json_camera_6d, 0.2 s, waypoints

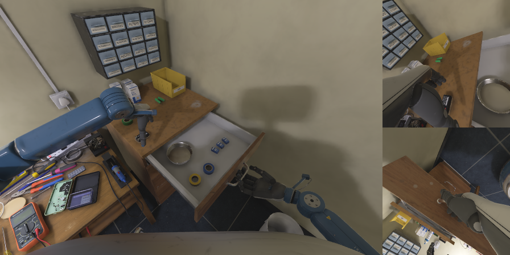R 265 185 738, -71 -68 18, -28 51 81, 0, tips 91 136 113, 33 114 149, 7 120 158, -19 112 150, -45 97 129. L -220 14 744, 0 72 69, 2 69 -72, 136, tips 21 15 175, 30 -148 177, 6 -149 178, -18 -150 173, -40 -147 146. Camera 749, 0 -72 -69
{"right": {"position": [0.265, 0.185, 0.738], "rotation": [0.645, -0.528, 0.552, -0.283, 0.506, 0.815], "gripper": 0.000, "thumb": [0.091, 0.136, 0.113], "index": [0.033, 0.114, 0.149], "middle": [0.007, 0.120, 0.158], "ring": [-0.019, 0.112, 0.150], "little": [-0.045, 0.097, 0.129]}, "left": {"position": [-0.220, 0.014, 0.744], "rotation": [1.000, -0.013, 0.010, 0.016, 0.693, -0.721], "gripper": 0.136, "thumb": [0.021, 0.015, 0.175], "index": [0.030, -0.148, 0.177], "middle": [0.006, -0.149, 0.178], "ring": [-0.018, -0.150, 0.173], "little": [-0.040, -0.147, 0.146]}}

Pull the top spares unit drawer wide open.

{"right": {"position": [0.310, 0.216, 0.705], "rotation": [0.648, -0.525, 0.552, -0.293, 0.496, 0.817], "gripper": 0.000, "thumb": [0.092, 0.136, 0.113], "index": [0.033, 0.114, 0.149], "middle": [0.007, 0.120, 0.158], "ring": [-0.018, 0.105, 0.149], "little": [-0.045, 0.098, 0.130]}, "left": {"position": [-0.221, 0.014, 0.744], "rotation": [1.000, -0.011, 0.012, 0.017, 0.693, -0.720], "gripper": 0.136, "thumb": [0.021, 0.015, 0.175], "index": [0.030, -0.148, 0.177], "middle": [0.006, -0.149, 0.178], "ring": [-0.018, -0.150, 0.173], "little": [-0.040, -0.147, 0.146]}}
